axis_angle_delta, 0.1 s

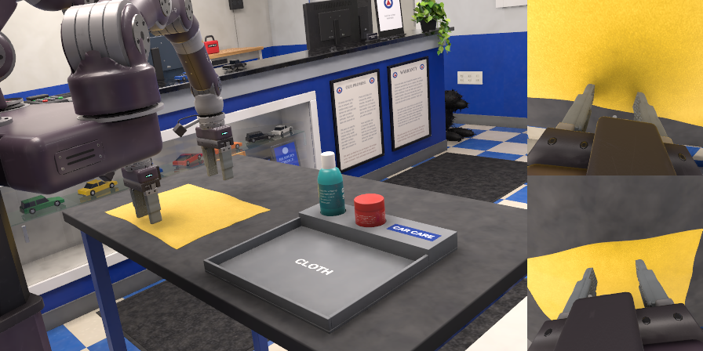R 518 52 76, 0 -1 -100, -25 -97 1, 60. L 330 132 23, 1 0 -100, -25 -97 0, 60. Base. Camera -454 -845 451, 76 59 -29, 58 -81 -12

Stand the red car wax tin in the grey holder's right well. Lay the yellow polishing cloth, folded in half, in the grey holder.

right position: 0.2 1.9 -3.3; rotation: 0.73 -0.68 -0.01 0.5
left position: 0.0 -0.1 0.0; rotation: 0.99 0.02 -0.11 0.1
base: 0.0 0.0 0.0
